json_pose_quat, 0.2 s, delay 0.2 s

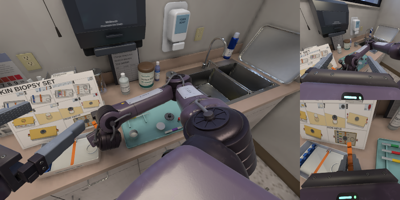R 495 -178 96, 75 -15 -65, -20 -98 0, 15. L 330 -65 442, 33 -90 -29, -94 -33 -5, 110. Base. Head -53 45. Camera 105 -65 625, 43 -56 -71, -79 -61 0
{"right": {"position": [0.495, -0.178, 0.096], "rotation": [0.041, 0.903, -0.090, 0.419], "gripper": 0.015}, "left": {"position": [0.330, -0.065, 0.442], "rotation": [0.329, 0.647, -0.478, 0.495], "gripper": 0.110}, "base": [0.000, 0.000, 0.000], "head": [-0.917, 0.788]}

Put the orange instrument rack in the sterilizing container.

{"right": {"position": [0.505, -0.153, 0.095], "rotation": [0.060, 0.897, -0.131, 0.418], "gripper": 0.000}, "left": {"position": [0.329, -0.065, 0.442]}}
